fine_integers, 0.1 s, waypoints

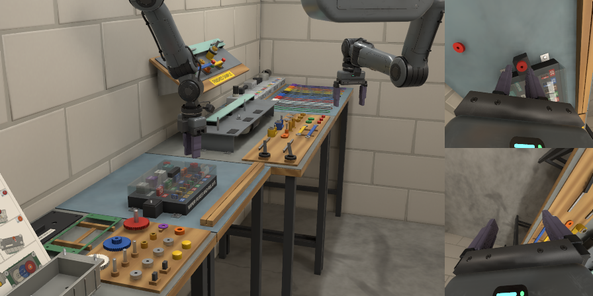R 504 -217 175, 0 0 -100, 0 100 0, 94. L 262 430 90, 1 0 -100, -89 -45 -1, 30. Base. Camera -1393 677 610, 94 -20 -29, -21 -98 0
50353,-21695,17508,1,-31414,-17,9400,26187,42982,9025,-26733,16407,-107,3044,0,0,0

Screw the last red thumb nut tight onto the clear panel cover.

50391,-21778,17542,-1,-31416,0,9400,29625,44544,9453,-30080,8845,-88,4044,1,-1,-10
